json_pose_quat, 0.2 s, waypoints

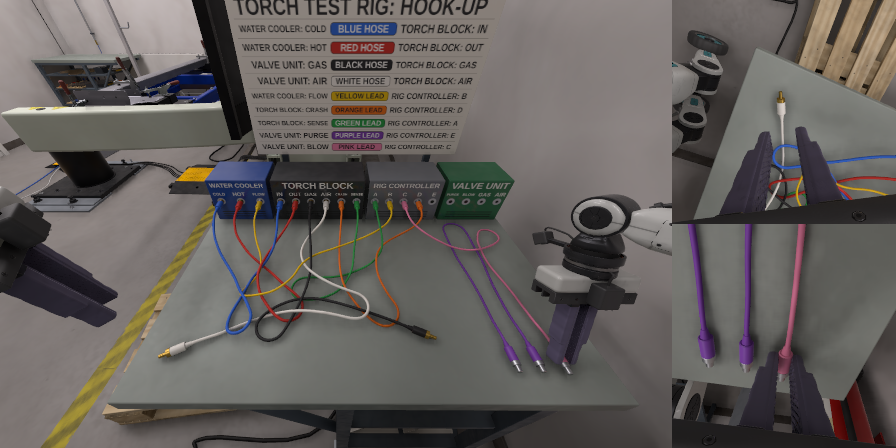R 342 -406 20, -42 0 -91, 1 -100 0, 13. L 337 329 179, 10 -17 -98, 84 54 0, 27. Base. Head 1 41. Camera 155 1 488, 76 1 -65, 1 -100 0
{"right": {"position": [0.342, -0.406, 0.020], "rotation": [0.000, 0.976, 0.003, -0.216], "gripper": 0.013}, "left": {"position": [0.337, 0.329, 0.179], "rotation": [0.086, 0.478, 0.873, -0.048], "gripper": 0.027}, "base": [0.000, 0.000, 0.000], "head": [0.010, 0.710]}

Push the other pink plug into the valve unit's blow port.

{"right": {"position": [0.353, -0.398, 0.059], "rotation": [-0.013, 0.976, -0.048, -0.214], "gripper": 0.000}, "head": [0.018, 0.710]}
